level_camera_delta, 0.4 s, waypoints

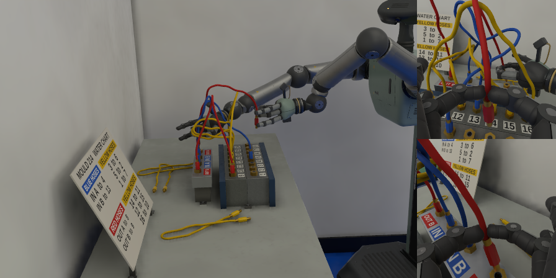R -78 548 1812, -64 21 -74, -75 0 66, 1, tips 0 -12 129, 23 78 145, 0 8 132, -23 77 145. L 147 465 1783, -99 9 -13, -13 0 99, 1, tips 0 11 129, 23 -77 146, 0 -8 131, -23 -78 145. Base. Camera 726, -2 30 95, 100 5 0

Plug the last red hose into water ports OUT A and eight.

R504503504500499500499t500508495i500500500m500485490r500500500 L500500500500500500499t500492495i500500500m500514491r500501500
